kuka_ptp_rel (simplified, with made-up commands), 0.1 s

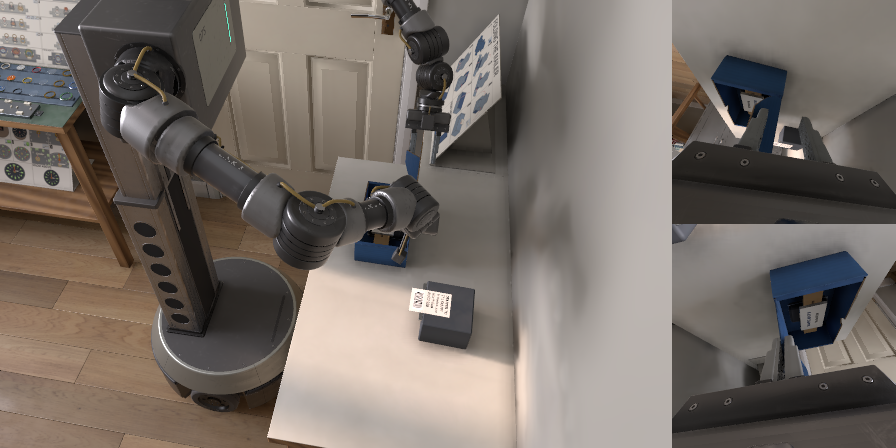R joints 74 28 -97 77 -47 13 50, 577 -101 142, 0 57 -82, -100 1 1, 4. L joints 86 27 -122 77 -27 24 59, 590 135 145, -1 -57 -82, 100 -2 0, 44. Torso joints 869. Base. Camera 542 -981 1156, -10 64 -76, 99 16 0

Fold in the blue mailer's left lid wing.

R: PTP_REL {A1 0.01, A2 -0.05, A3 0.00, A4 -0.01, A5 -0.02, A6 -0.03, A7 0.03}
R: GRIP(0.0)
L: PTP_REL {A1 -0.13, A2 -0.28, A3 0.41, A4 0.91, A5 -0.12, A6 -1.08, A7 0.58}
L: GRIP(44.5)
